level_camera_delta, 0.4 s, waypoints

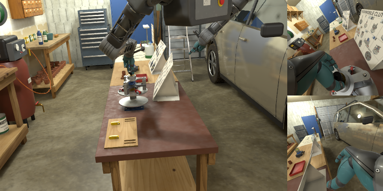R 328 388 1912, -56 73 38, 56 -1 83, 44, tips 15 6 125, 15 87 126, 7 44 74, -10 41 66. L -111 455 1718, 1 100 0, 27 0 -96, 47, tips 21 -12 125, 24 -74 125, 7 -75 125, -10 -40 66. Base. Camera 704, -2 34 94, 100 6 0

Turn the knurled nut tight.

R499500500500500500499t500500500i500500500m500500500r499500499 L480498484500500501492t493493499i500500500m500500500r500500499 B500500500
